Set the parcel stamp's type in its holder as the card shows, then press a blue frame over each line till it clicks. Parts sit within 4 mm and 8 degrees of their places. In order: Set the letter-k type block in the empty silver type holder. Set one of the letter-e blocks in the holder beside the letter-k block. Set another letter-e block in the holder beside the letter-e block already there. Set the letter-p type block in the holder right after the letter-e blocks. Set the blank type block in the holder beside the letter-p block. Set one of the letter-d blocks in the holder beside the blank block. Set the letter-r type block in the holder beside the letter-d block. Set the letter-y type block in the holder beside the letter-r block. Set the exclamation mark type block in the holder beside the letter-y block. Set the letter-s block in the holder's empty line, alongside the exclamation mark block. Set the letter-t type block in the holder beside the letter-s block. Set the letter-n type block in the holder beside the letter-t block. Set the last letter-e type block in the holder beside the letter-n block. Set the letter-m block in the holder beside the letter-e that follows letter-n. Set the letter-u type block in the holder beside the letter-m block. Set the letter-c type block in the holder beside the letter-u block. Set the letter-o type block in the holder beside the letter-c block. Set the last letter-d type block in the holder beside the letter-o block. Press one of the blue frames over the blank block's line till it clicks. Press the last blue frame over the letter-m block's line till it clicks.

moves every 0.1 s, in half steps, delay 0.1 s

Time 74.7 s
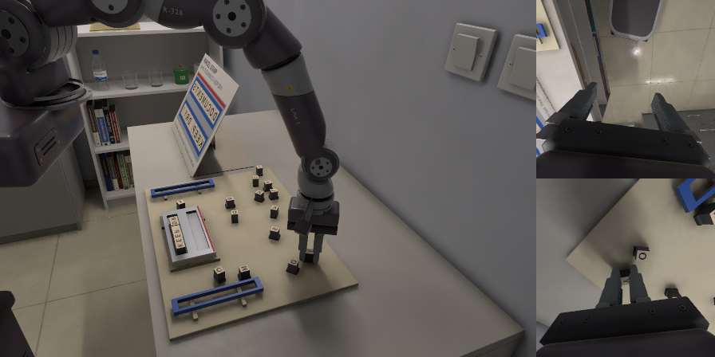C531 R526632395501600500401501517017e489515396 L363591467500600501400500491094e345473436

R496448501500506500500
R492454503500522502500
R485468504500540502500
R479484507500560502500
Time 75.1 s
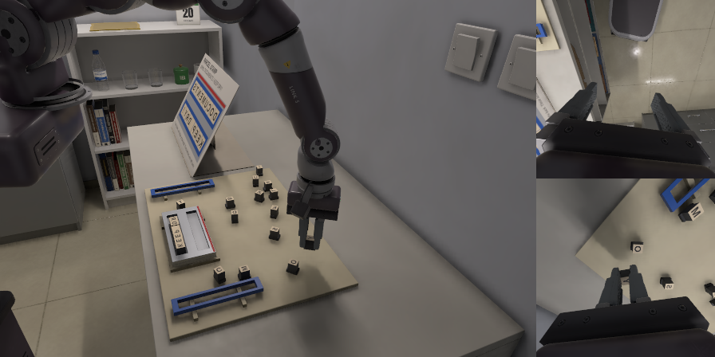C531 R525623395501600500404501529017e488506396 L363591467500600501400500491094e345473436

R474494510500576500500
R470498512500584500500
R466498511500592500500
R466498511500594500500
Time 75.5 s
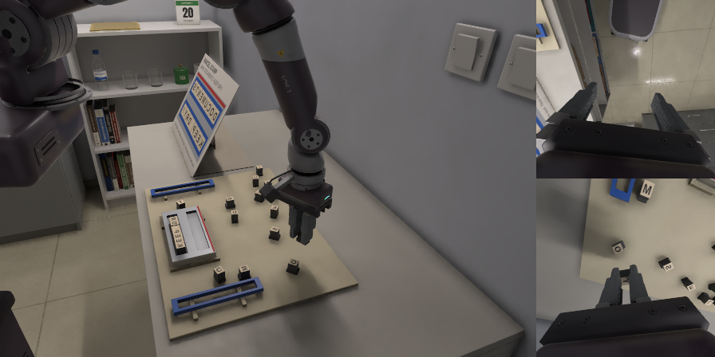C531 R520622397501600500430501571017e487503398 L363591467500600501400500491094e345473436

R468498511500594500500
R470496512500594500500
R466498513502594500500
R468498511502592500500
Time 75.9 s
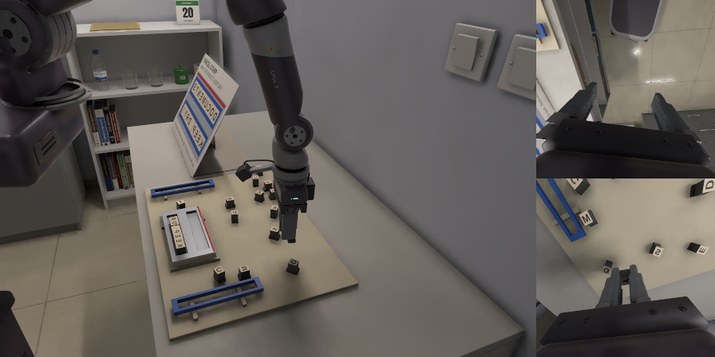C531 R514622400500600499496501600017e485501400 L363591467500600501400500491094e345473436

R468498511500594500500
R468498511500594500500
R466498511500594500500
R468498511500592500500
